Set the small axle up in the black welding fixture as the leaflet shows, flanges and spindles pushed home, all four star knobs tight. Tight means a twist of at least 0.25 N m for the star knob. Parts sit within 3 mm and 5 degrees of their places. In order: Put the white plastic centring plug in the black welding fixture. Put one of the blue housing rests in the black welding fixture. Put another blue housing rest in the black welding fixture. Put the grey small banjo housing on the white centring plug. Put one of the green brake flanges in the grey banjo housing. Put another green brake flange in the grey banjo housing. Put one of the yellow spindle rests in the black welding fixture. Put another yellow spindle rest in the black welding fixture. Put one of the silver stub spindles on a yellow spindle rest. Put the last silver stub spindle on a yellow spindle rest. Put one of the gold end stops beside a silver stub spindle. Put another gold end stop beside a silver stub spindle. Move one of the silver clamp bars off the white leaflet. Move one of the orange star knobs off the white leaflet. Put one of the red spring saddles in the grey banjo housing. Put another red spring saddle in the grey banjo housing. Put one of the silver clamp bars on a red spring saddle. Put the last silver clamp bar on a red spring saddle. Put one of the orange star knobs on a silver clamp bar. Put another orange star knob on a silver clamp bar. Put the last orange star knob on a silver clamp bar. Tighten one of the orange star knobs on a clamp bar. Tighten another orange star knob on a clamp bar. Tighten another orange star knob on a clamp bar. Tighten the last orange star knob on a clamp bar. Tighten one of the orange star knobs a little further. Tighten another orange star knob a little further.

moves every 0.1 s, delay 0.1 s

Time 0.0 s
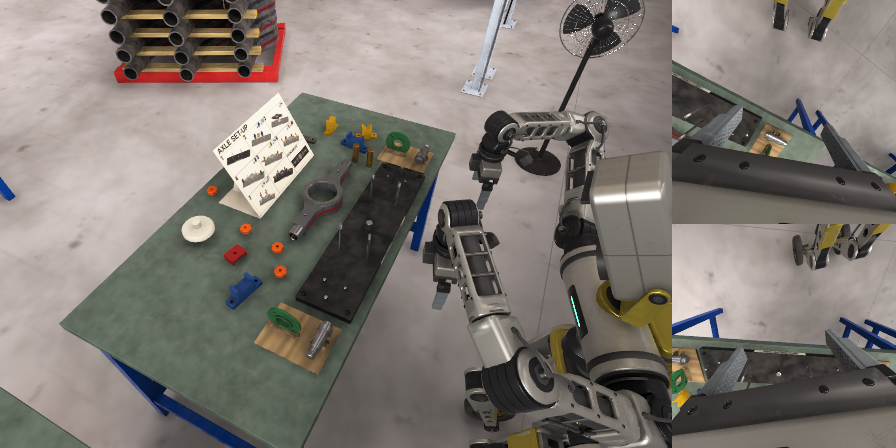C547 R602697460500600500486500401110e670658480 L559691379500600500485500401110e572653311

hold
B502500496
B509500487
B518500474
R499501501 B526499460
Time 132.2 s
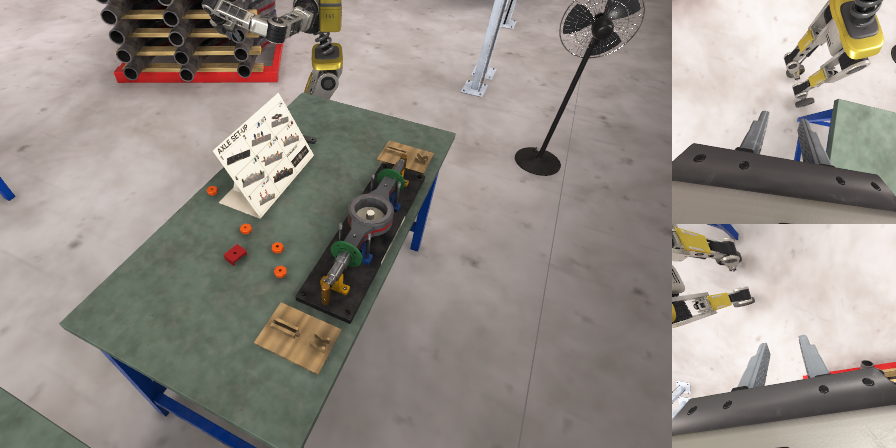C547 R377707850500600500400500494041e405672913 L382706727522585547591499458041e437678683

B567502535
B564502534
B562502533
B561502532
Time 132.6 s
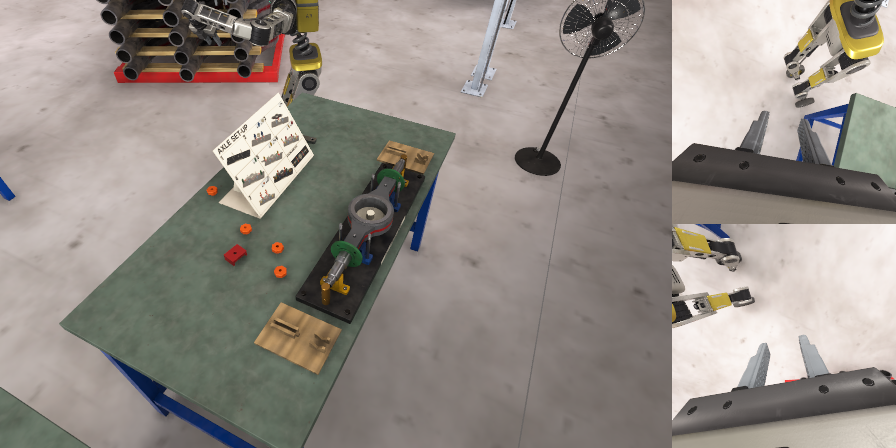C547 R344707836500600500402500483041e365672902 L362706715517585550595499469041e422678677

B559501531
B556501530
B553502529
B550502527
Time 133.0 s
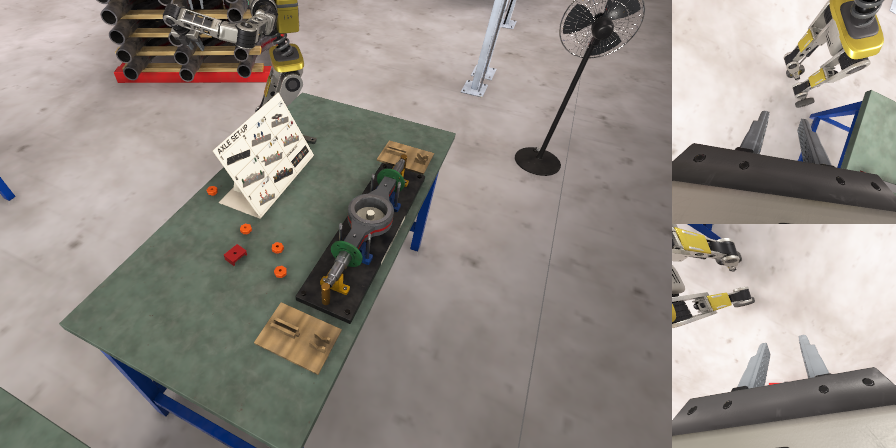C547 R315707821500600500404500473041e330672889 L345706702512585551598499478041e408678670

B548501525
B545500523
B541501522
B538501520
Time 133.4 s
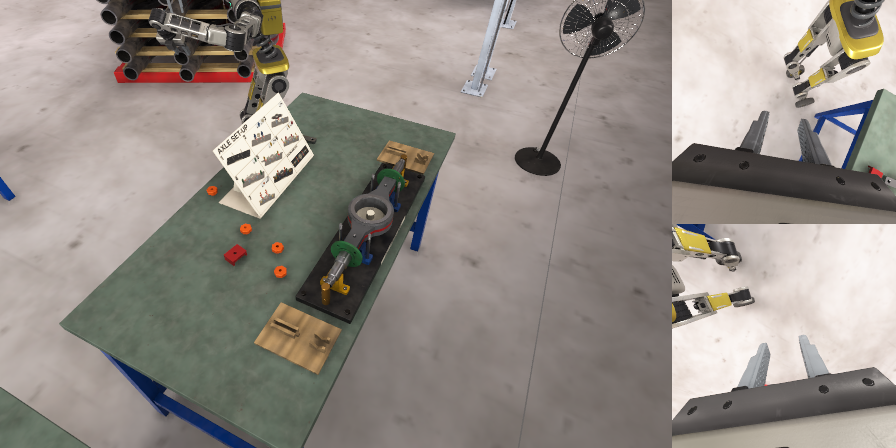C547 R293707807500600500406500466041e303672875 L333706691508585552599499486041e398678664

B535501519
R500500501 L499500501 B532500517
B528500515
B524500513
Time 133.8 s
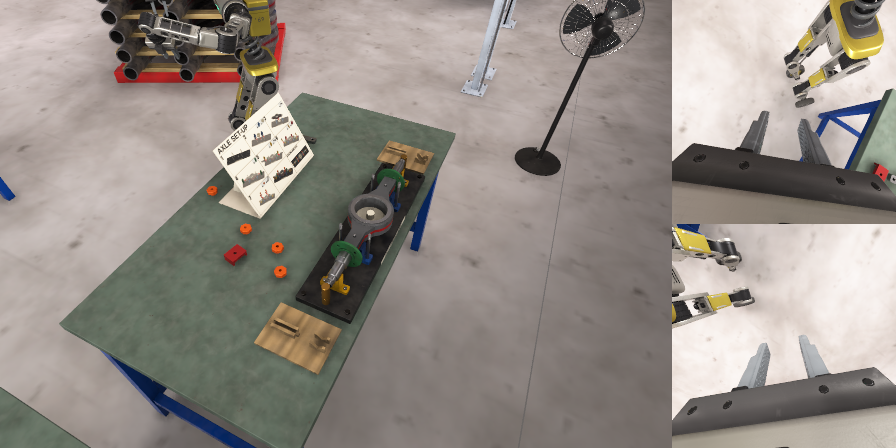C547 R278707795500600501408500460041e283672864 L324706681505585552600499492041e391677658

B521500511
B517500509
B513500507
B509500505
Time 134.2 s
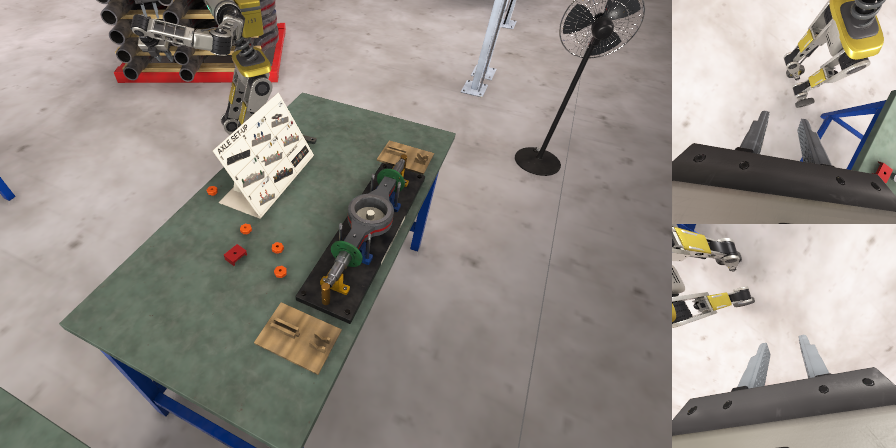C547 R269707788500600500410500457041e272672857 L319706676503585552600499495041e387677655

B506500503
hold
hold
hold
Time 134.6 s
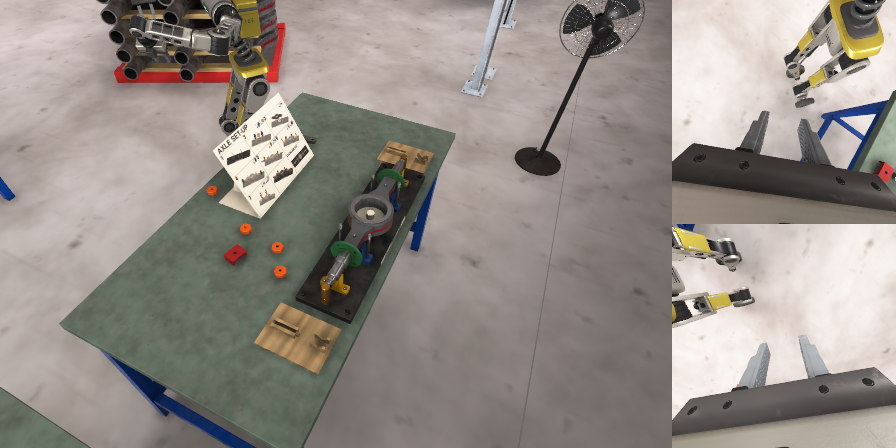C547 R267707786500600500410500456041e269672855 L317706674503585552600499496041e385677654

hold
hold
hold
B503500504
B509500510
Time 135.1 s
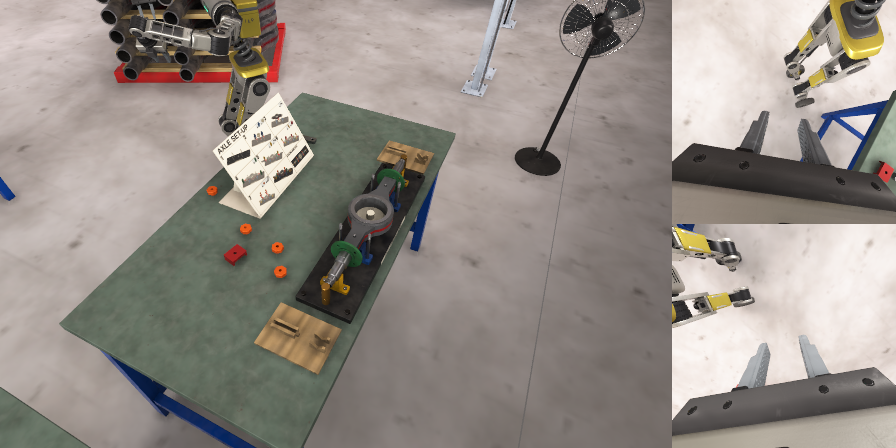C547 R267707786500600500410500456041e269672855 L318706674503585552600499496041e385677654

B515500517
B520500523
B526501529
R500500499 B531501535
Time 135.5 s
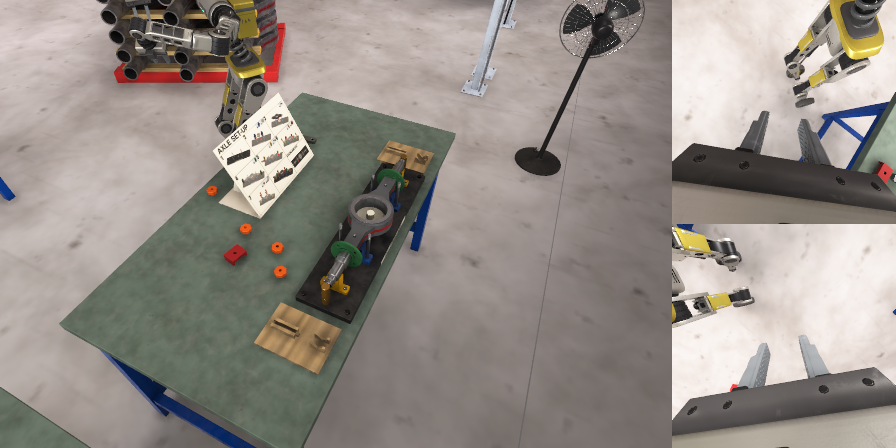C547 R262707778500600500412500452041e260672847 L318706669500585552600499501041e386677652

L500501499 B536501541
B541502547
B546503552
B550503557
